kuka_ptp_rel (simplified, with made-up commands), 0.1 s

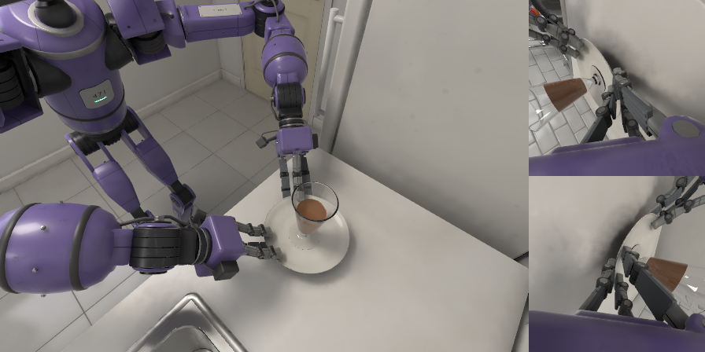R joints 108 59 -88 86 -58 27 -124, 724 29 50, 30 71 -64, 28 57 77, 6. L joints 79 84 -60 107 -98 28 -83, 688 181 49, 58 -50 -64, -50 40 -77, 2. Torso joints 414. Camera 898 -156 595, -44 46 -77, 73 68 -1

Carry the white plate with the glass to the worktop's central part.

R: PTP_REL {A1 0.34, A2 -2.31, A3 0.26, A4 -4.53, A5 2.77, A6 1.57, A7 -3.21}
R: GRIP(0.2)
L: PTP_REL {A1 0.96, A2 -1.56, A3 0.20, A4 -3.76, A5 3.65, A6 0.90, A7 -4.51}
L: GRIP(0.3)
SET_torso({t1 -1.0})
